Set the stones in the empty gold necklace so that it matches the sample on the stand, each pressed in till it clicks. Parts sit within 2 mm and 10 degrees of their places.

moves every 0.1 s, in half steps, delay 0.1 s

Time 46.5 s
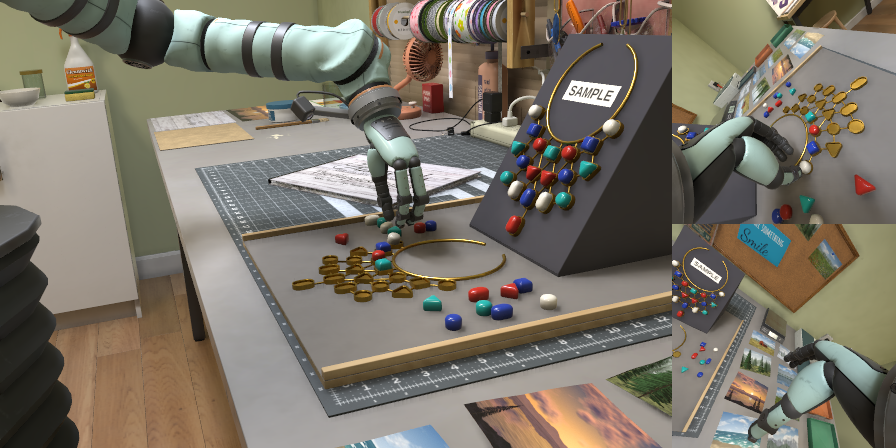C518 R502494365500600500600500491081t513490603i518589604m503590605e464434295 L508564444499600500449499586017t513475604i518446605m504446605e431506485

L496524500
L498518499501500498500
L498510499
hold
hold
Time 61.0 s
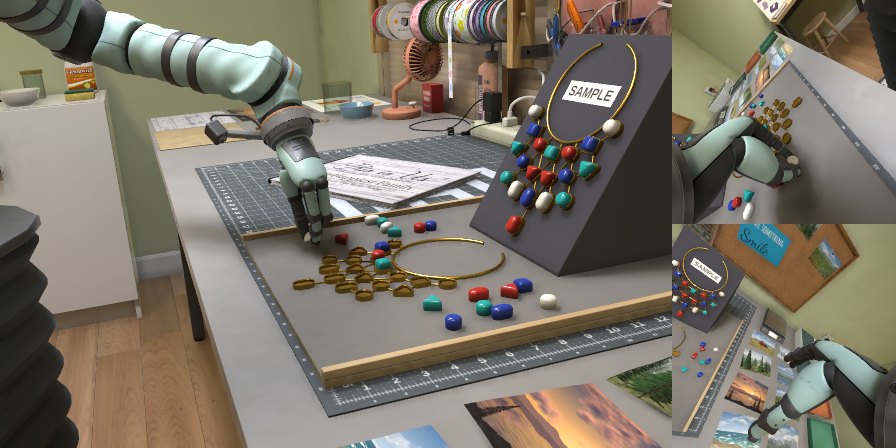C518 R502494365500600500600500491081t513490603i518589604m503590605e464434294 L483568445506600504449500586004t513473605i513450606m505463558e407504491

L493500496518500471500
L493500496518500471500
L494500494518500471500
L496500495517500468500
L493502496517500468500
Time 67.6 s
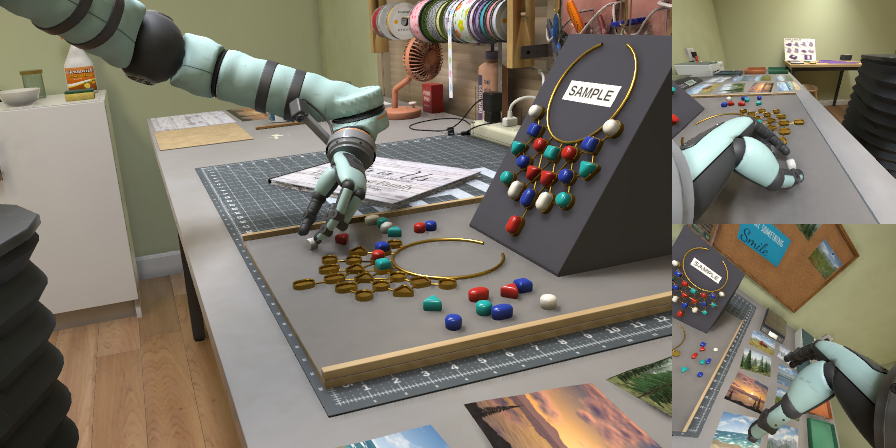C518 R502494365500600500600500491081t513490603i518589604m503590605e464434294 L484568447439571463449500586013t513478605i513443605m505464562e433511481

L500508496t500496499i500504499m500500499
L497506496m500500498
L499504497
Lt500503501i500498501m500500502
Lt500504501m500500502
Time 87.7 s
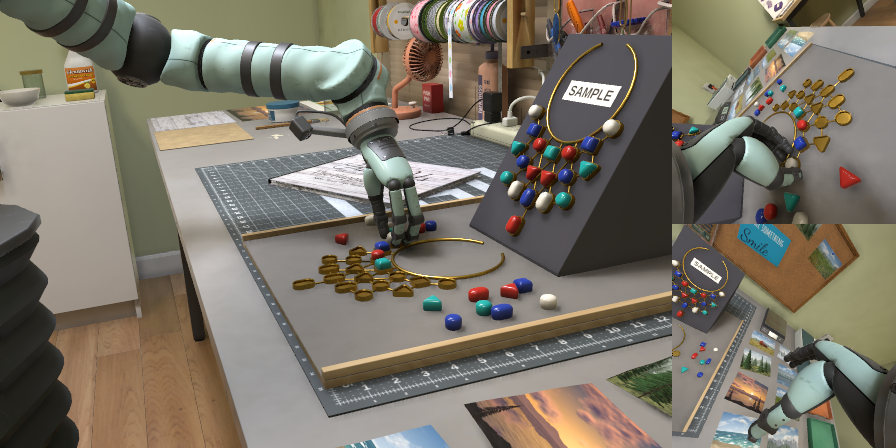C518 R502494365500600500600500491081t513490603i518589604m503590605e464434295 L507569444500600500452500588019t512477605i518445605m503445606e429512482

hold
Lt500499500m500501500
Lt500494500i500505500m500506500
hold
Lt500495500i500505500m500506500
Lt500495500i500505500m500506500
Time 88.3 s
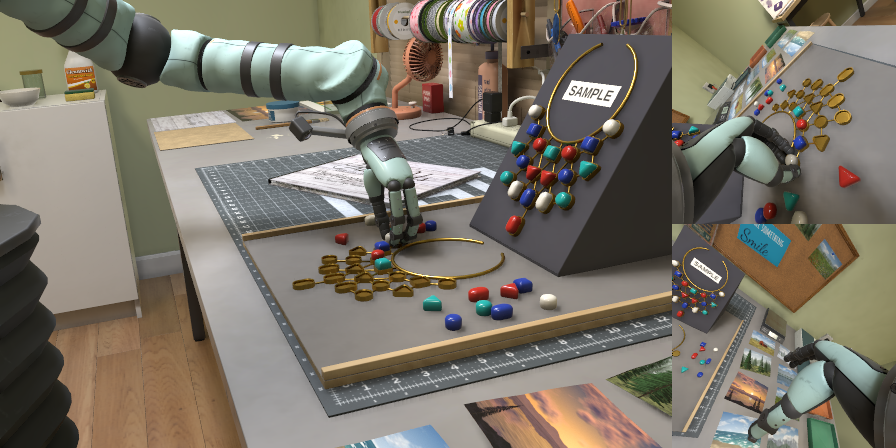C518 R502494365500600500600500491081t513490603i518589604m503590605e464434295 L507569444500600500452500588011t512473605i518448605m503449606e429512482

Lt500499499i500501499m500502499
Lt501495498i499503498m501502498
L498496499t501494498
L498492499i499504499
L496490498t501496499m500501500
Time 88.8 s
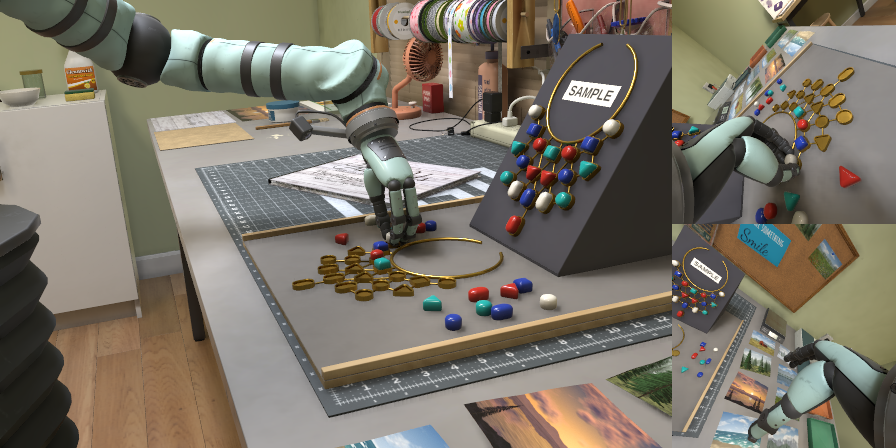C518 R502494365500600500600500491081t513490603i518589604m503590605e464434295 L507569444500600500452500588009t512471604i518448605m504451605e429512482

L496490498
L498490499
hold
L499494497
hold
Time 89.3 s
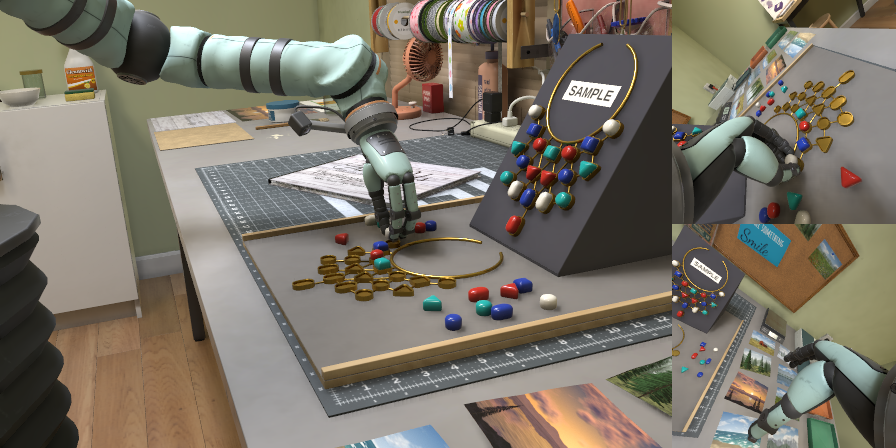C518 R502494365500600500600500491081t513490603i518589604m503590605e464434295 L507567444500600500452500588009t513471604i517449605m504452605e429511483

hold
L496494498
L496484498
L496474498
L485470498
L469472499500498500500
L441482499
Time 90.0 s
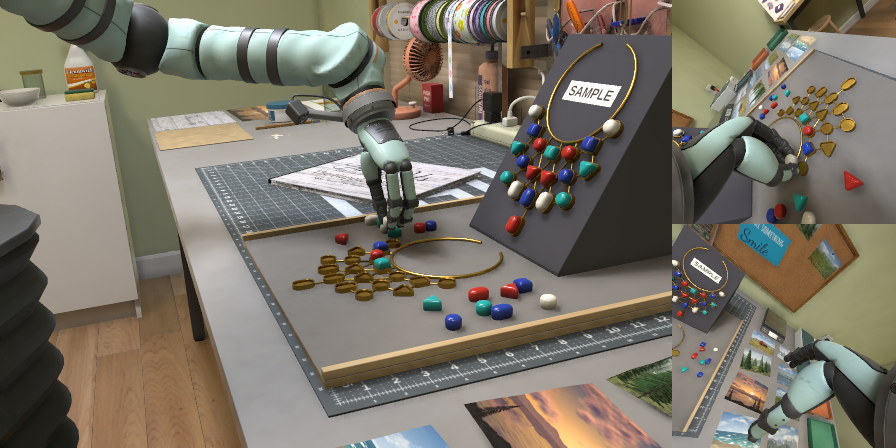C518 R502494365500600500600500491081t513490603i518589604m503590605e464434295 L506563444500600500452500588009t513472604i517449605m504452605e428508485

L417494497e432486524
L411510496t500495499e429492518
L417518497
L437516497
L463514498
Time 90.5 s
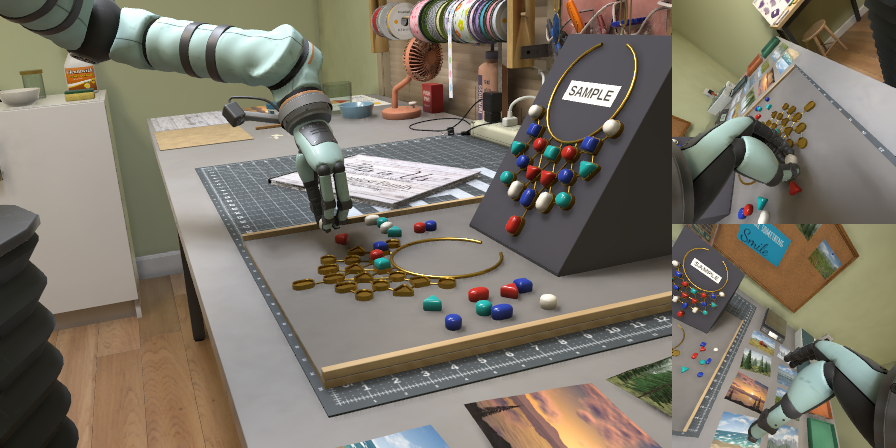C518 R502494365500600500600500491081t513490603i518589604m503590605e464434294 L486564444500600500451500587009t512471604i517449605m504451605e410503491

L482508499
L494502499
L497508496
L497514496
L498512499
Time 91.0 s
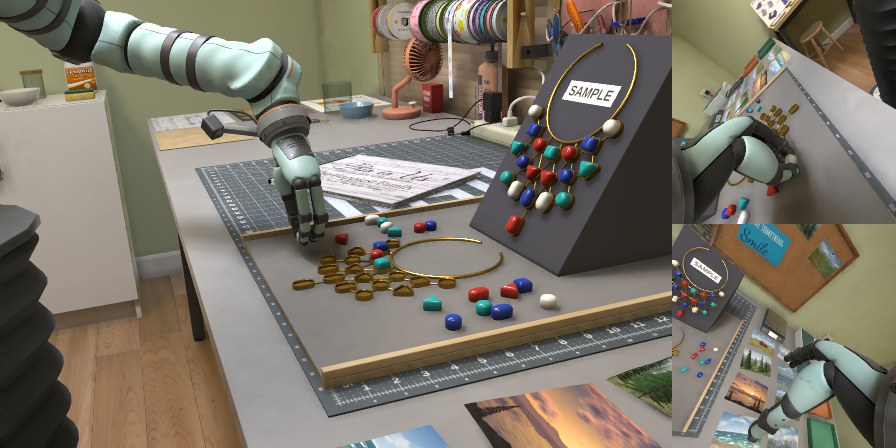C518 R502494365500600500600500491081t513490603i518589604m503590605e464434295 L481567444500600500451500587009t512471604i517449605m504451605e406504491

L498508499
L498502499
hold
hold
Lt500498500i500502500
L498494499t500501500i500501500m500501500
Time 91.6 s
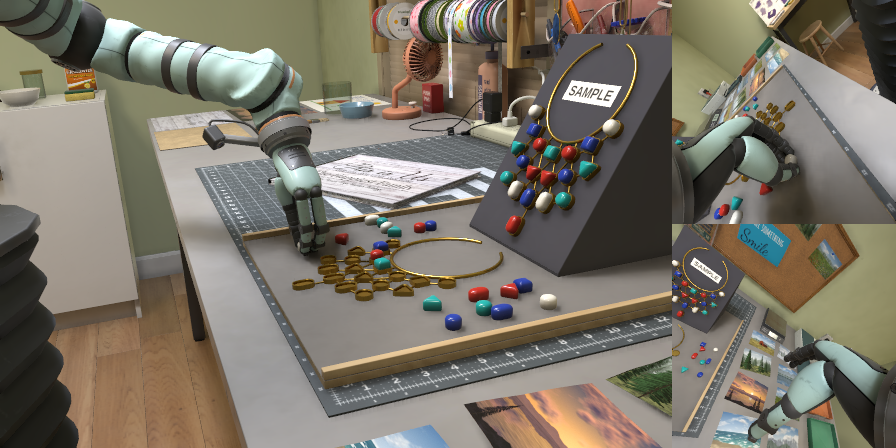C518 R502494365500600500600500491081t513490603i518589604m503590605e464434295 L481570444500600500451500587009t512471604i517449605m504451605e406506490

Li500499500m500499500
L498498499t500501500i500498500m500498500
L496498498t500502500i500497500m500497500
L496494498t500503500i500497500m500496500
L498488499t500505500i500495500m500493500
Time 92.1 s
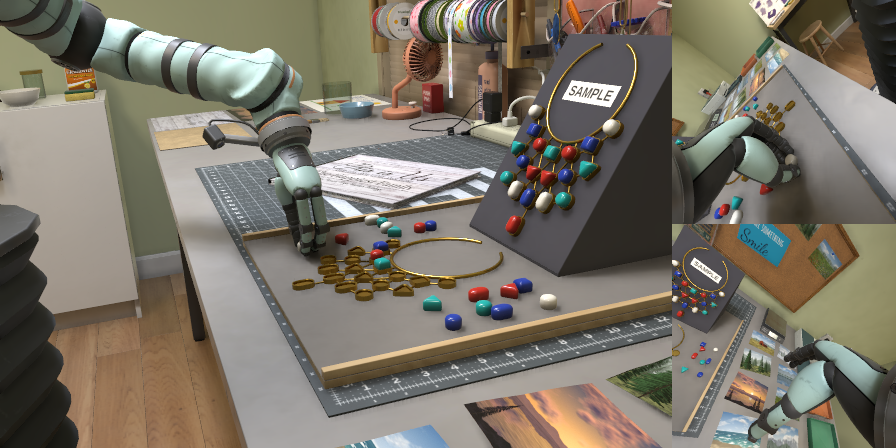C518 R502494365500600500600500491081t513490603i518589604m503590605e464434295 L481570444500600500451500587012t512473605i518447606m504450605e406506490

L499482497t501504500i500497500
L499474497
L498470499
L498474499
L498482499
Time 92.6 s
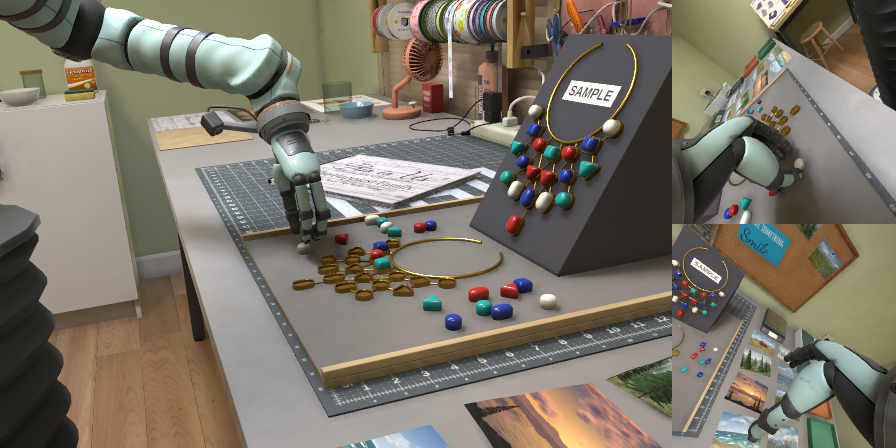C518 R502494365500600500600500491081t513490603i518589604m503590605e464434295 L481565444500600500451500587022t513478605i518443606m503443605e406502491

L498488499
hold
hold
L498496499
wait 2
L496504495501492498500
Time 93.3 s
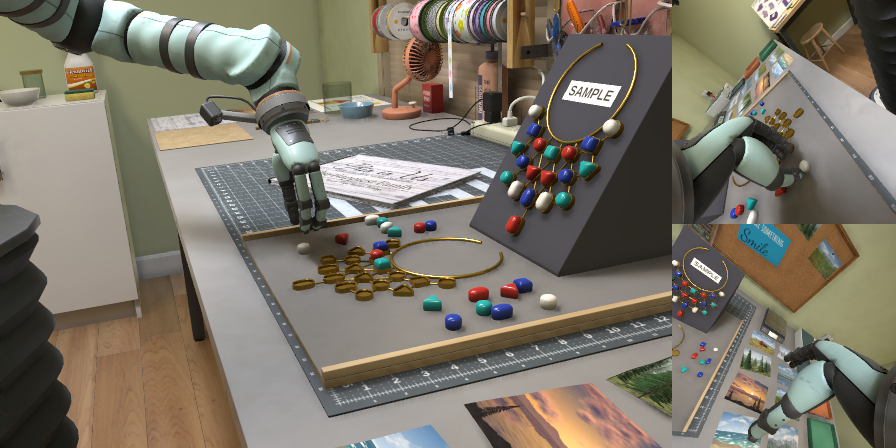C518 R502494365500600500600500491081t513490603i518589604m503590605e464434295 L481562444500600500451500587022t513478605i518443606m503443605e407501492

L494514494501486498500
L493524496
L496528498
L499520497
L499510497500498500500
